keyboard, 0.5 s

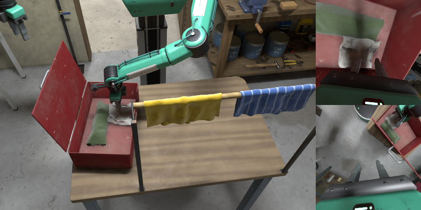R -519 626 872, 0 100 0, 80 0 -60, 47. L -191 1020 873, 2 99 16, 3 -16 99, 40. Base. Camera 1091, 0 77 64, 100 0 0

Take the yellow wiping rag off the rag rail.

L> d6 r71 s19 k6
